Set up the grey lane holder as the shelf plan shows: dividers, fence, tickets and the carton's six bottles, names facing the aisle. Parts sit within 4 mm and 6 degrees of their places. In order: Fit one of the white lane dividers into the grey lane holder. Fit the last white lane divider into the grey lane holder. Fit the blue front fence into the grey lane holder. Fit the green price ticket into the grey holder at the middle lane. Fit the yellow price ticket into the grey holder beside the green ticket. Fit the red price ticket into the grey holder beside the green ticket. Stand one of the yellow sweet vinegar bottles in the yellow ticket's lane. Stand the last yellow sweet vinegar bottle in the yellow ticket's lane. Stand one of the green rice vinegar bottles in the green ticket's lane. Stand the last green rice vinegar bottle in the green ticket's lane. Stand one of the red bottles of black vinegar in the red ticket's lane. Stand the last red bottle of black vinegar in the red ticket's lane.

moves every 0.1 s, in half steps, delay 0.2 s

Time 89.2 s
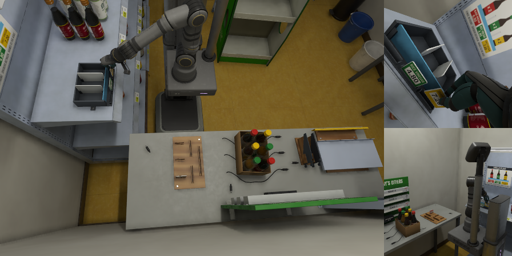C569 R420724412490596527401490496000t513532604i514543605m505537559e519650428

R496520500
R496514502
R497510504
R497506499512500501500
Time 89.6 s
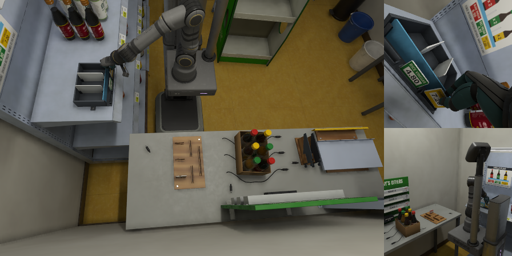C569 R419727413490596527401489501000t513532604i514543605m505537559e516650427

R498506492521500501500
R498510487521500501500
R499514489
R499514494
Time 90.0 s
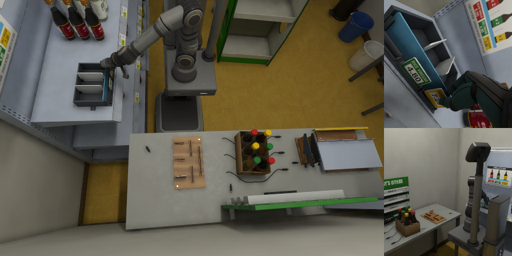C569 R419728412490593535401489501000t513532604i514543605m505537559e513650427

R499514498
R499510498
R497506499
hold
